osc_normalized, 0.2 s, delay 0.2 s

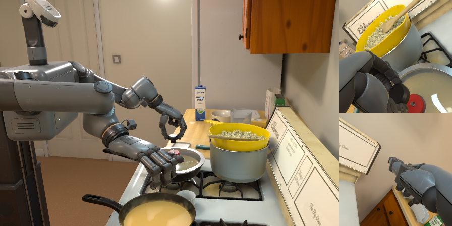R 504 -468 1164, 31 -26 -91, 71 -58 41, 0, tips 66 95 79, 27 81 104, 6 85 110, -16 79 105. L 524 41 1096, 1 0 -100, -100 -6 -1, 32, tips 17 -23 123, 26 -72 124, 6 -71 124, -14 -43 56. Base. Camera 568 -1065 1507, -5 96 -28, 100 4 -3

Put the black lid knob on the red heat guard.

[0.000, 0.000, 0.000, 0.000, 0.000, 0.000, 1.00, 0.000, 0.000, 0.000, 0.000, 0.000, 0.000, 0.000, 0.000, 0.000, 0.000, 0.000, 0.000, 0.001, -0.001, -0.020, 0.000, 0.000, 0.000, 0.64, 0.000, 0.000, 0.000, 0.000, 0.000, 0.000, 0.000, 0.000, 0.000, 0.000, 0.000, 0.000, 0.000, 0.000, 0.000]
